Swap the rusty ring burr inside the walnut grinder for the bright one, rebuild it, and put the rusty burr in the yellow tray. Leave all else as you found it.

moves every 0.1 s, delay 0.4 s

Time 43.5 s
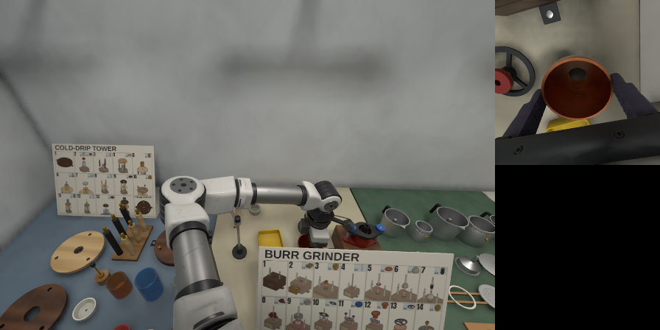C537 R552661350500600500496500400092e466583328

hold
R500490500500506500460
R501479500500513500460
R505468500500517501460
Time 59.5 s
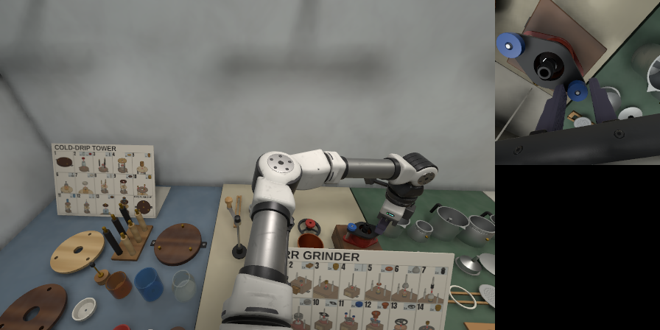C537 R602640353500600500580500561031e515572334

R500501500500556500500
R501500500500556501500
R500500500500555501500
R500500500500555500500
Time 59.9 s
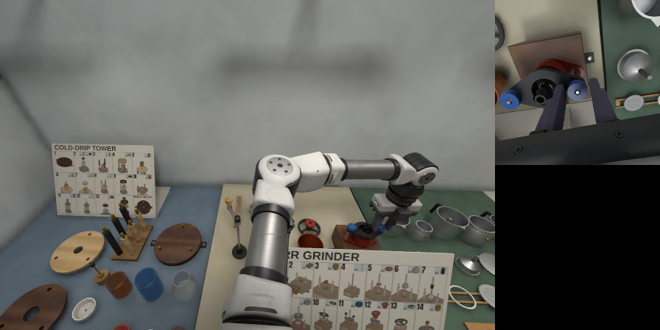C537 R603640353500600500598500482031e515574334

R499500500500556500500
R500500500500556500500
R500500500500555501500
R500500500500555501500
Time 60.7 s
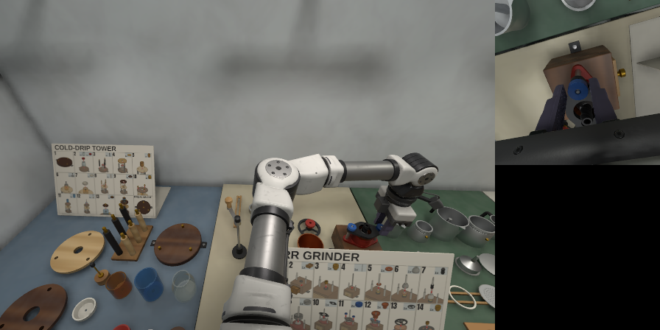C537 R603640353500600500472500404031e515576334

R500500500500556501500
R501500500500556500500
R500500500500555500500
R500500500500555501500
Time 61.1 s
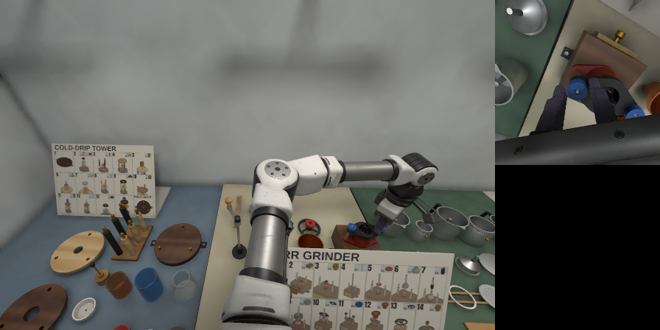C537 R603640353500600500410500456031e515576334

R500500500500556501500
R500500500500552500500
R500500500500532500500
R500500500500512500500
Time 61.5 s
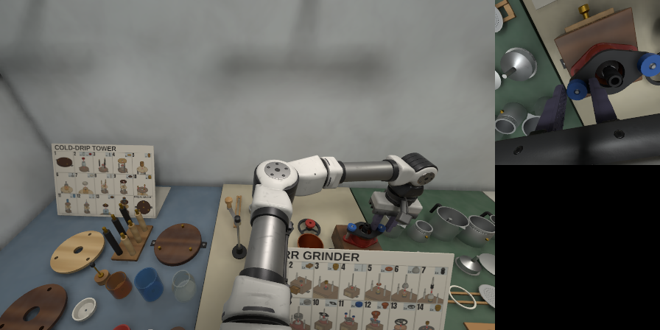C537 R603640353500600500407500537031e515577334

hold
R500500500500500500469
hold
hold
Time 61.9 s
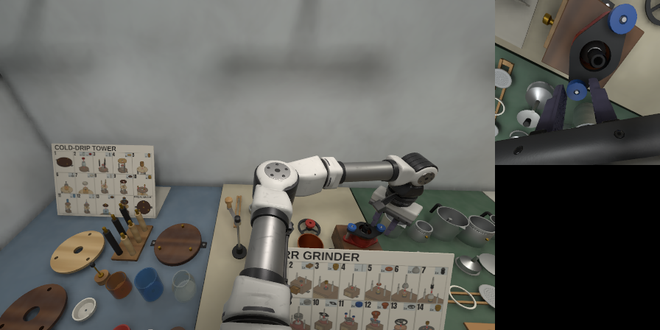C537 R603640353500600500437500578031e515577334

hold
R499500500500496500500
R499500500501476500500
R499500500500456500500
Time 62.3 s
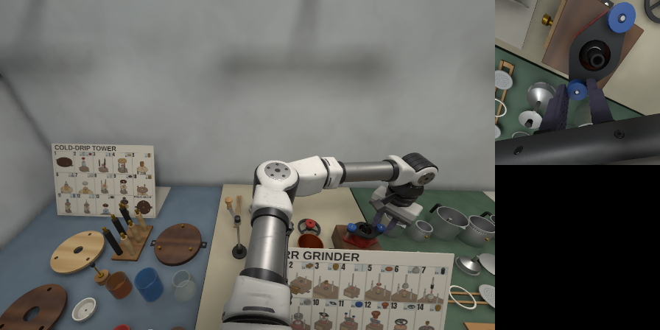C537 R603640353500600500437500578024e515577334

R500500500500446500500e501503500
R500500500500444500500
R500500501500444499500
R500500501500445499500
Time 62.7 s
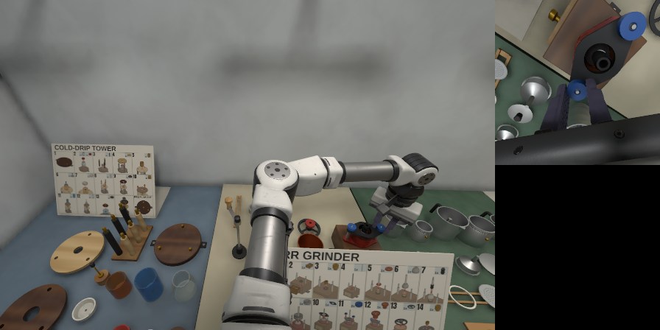C537 R603640353500600500415500552023e515577334

R500500500500445499500
R500500500500444499500
R500500500500444499500
R500500500500445499500
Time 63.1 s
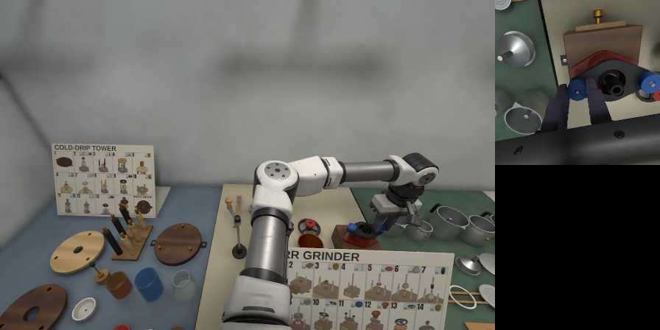C537 R603640353500600500404500472023e515577334

R500500500500445499500
R500500500500444499500
R500500501500444500500
R500500501500444500500
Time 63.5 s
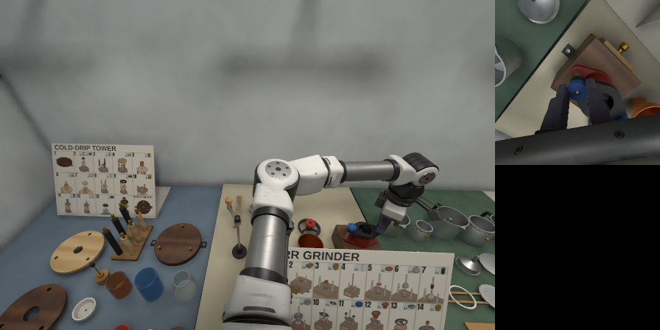C537 R603640353500600500456500410023e515576334

R500500500501444500500
R500500500501445499500
R500500500500445499500e498499500
R500500501500444500500
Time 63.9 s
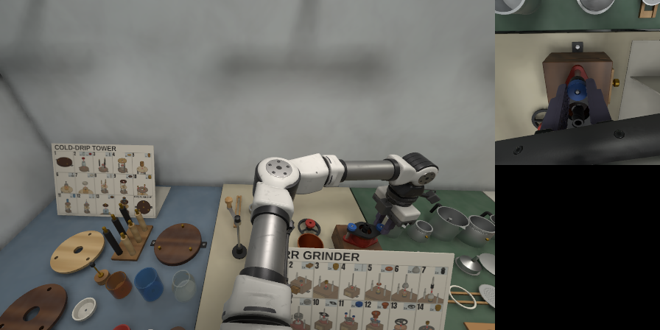C537 R603640353500600499528500404023e515575334

R500500501500444500500
R500500500500445499500
R500500500500445499500
R500500501500444499500e498499500
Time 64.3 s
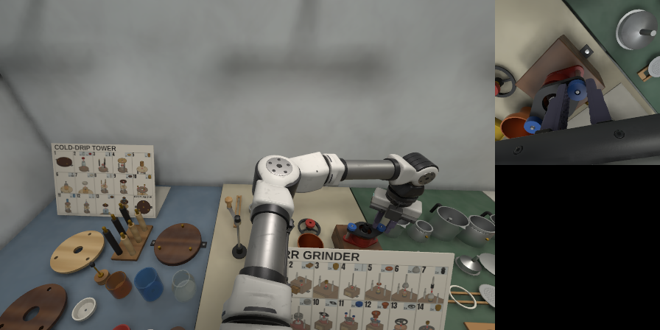C537 R603639353500600500590500456023e515574334

R500500501500444499500
R500500501500444499500
R500500501500444499500
R500500501500448499510
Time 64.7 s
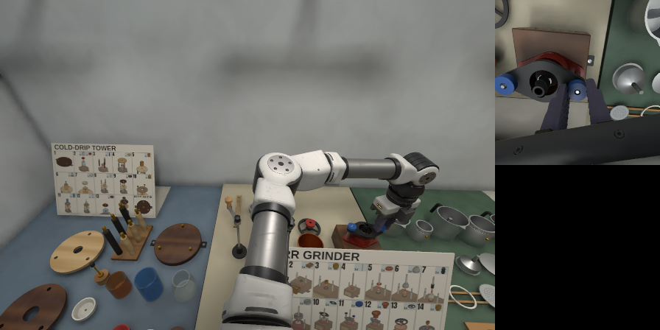C537 R603640353500600500589500547023e515572334

R500500501501468499508
R500500501501489500500
R500500501500498500500
hold
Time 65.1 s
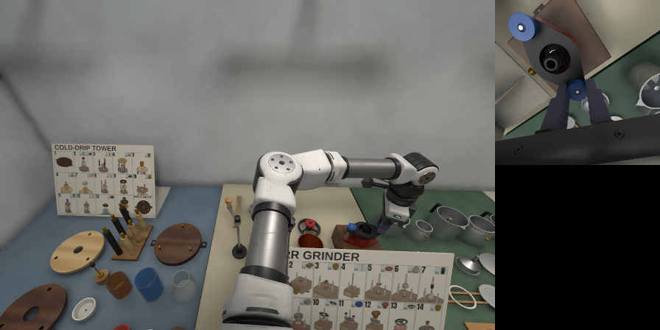C537 R603640353500600499527501596023e516571334

hold
hold
hold
R500500499500523500500
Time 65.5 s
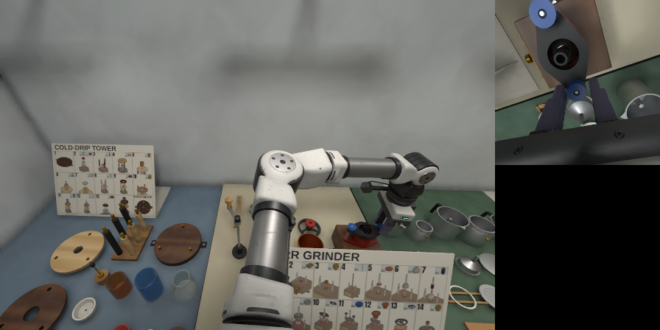C537 R603640353500600500516500599031e516571334

R500500499500547500500
R500500500500555500500
R500500500501555501500
R500500500501556501500
R500500500500556500500
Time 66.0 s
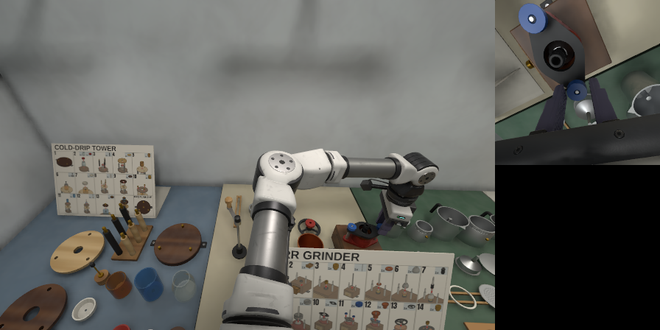C537 R603640353500600500549500587031e515571334

R500500500500555500500
R500500500500555501500
R500500500500556501500
R500500500500556500500
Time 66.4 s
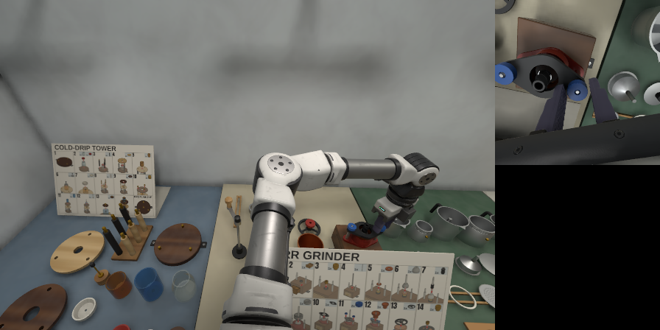C537 R603640353500600500597500523031e515573334

R500500500500555500500
R500500500500555501500
R500500500500556501500
R500500500500556500500
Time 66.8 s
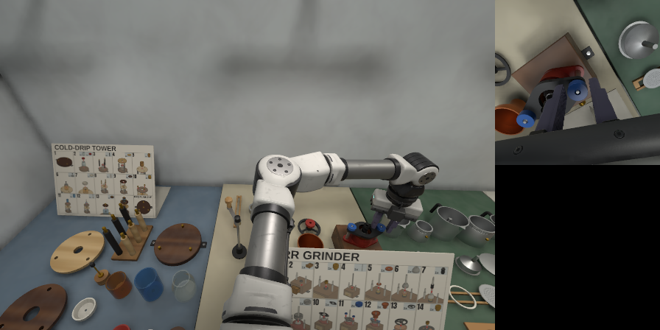C537 R603640353500600500582500443031e515574334

R500500500500555500500
R500500500500555500500
R500500500500555501500
R500500500500555501500
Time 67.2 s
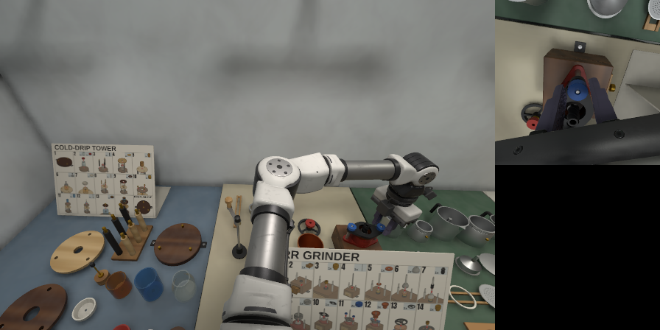C537 R603640353500600500513500401031e515575334

R500500500500556500500
R500500500500556500500
R500500500500555501500
R500500500500555501500
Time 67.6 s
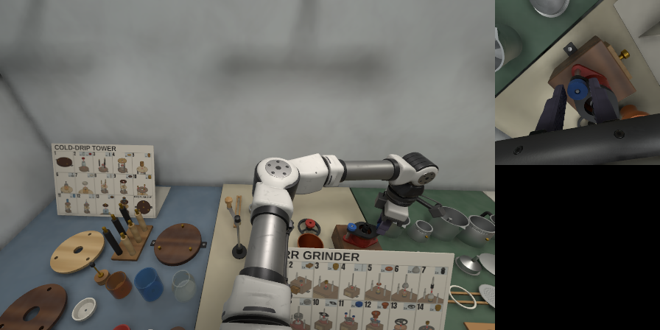C537 R603640353500600500436500423031e515576334

R500501500500556500500
R500500500500552500500
R500500500500532500500
R500500500500511500500
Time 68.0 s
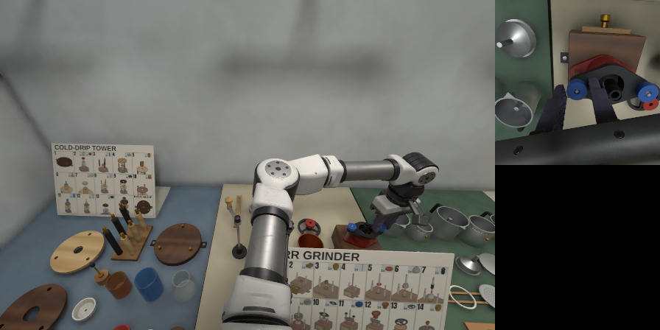C537 R603640353500600500400500496031e515576334

R500500500500502500500
R500500500500500500469
hold
hold
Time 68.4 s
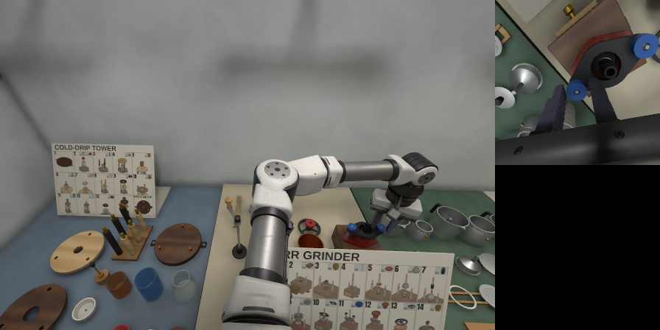C537 R603640353500600500410500545031e515577334

hold
hold
hold
R500500500500496500500
R500500500500477500500e499503500
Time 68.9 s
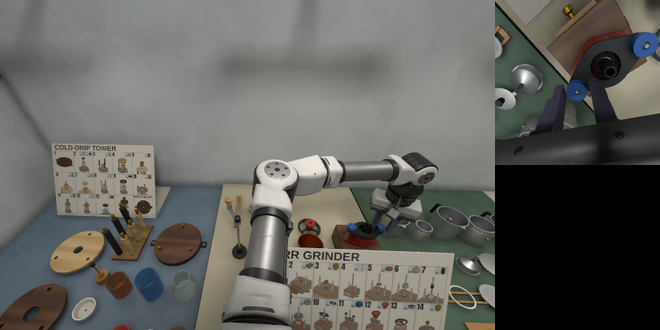C537 R603640353500600500411500545024e515577334

R500500500500456500500
R500500500500447500500
R500500500500445500500
R500500500500444500500
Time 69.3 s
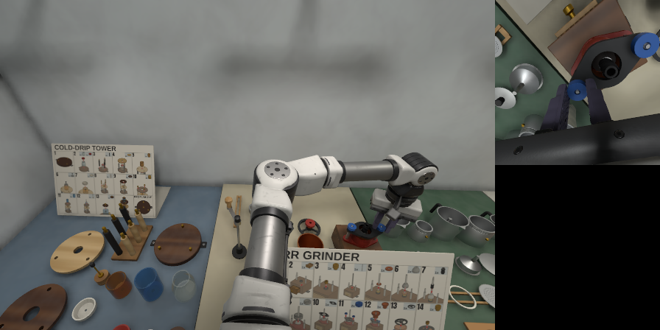C537 R603640353500600500408500539023e515577334

R500500500500444499500
R500500500500445499500
R500500500500445499500
R500500500500444499500
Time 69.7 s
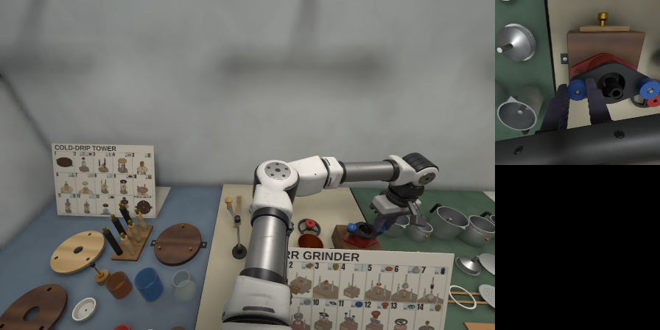C537 R603640353500600500408500462023e515577334

R500500500500444499500
R500500500500445499500
R500500500500445499500e498500500
R500500501500444500500
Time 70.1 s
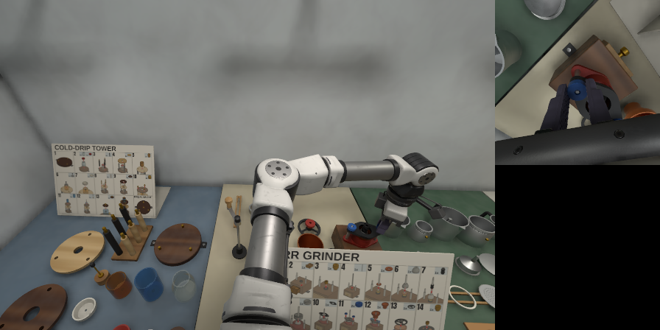C537 R603640353500600500466500406023e515576334

R500500501500444500500
R500500501501444499500
R500500501501445499500
R500500501500445499500
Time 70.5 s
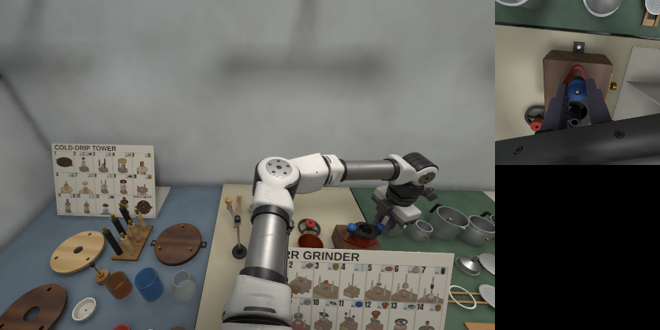C537 R603639353500600499547500412023e515574334

R500500501500444499500e499499500
R500499501500444499500
R500499501500445499500
R500499501500445499500
